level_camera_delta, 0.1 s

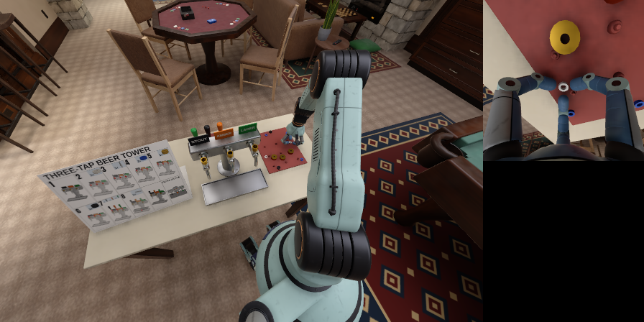R 280 731 580, 0 100 0, -81 0 59, 25, tips 0 -21 132, 17 10 132, -18 10 132. Base. Camera 741, 0 85 53, 100 0 0

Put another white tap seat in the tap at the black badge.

R500500499500500500494t500505500i496498500m504498500
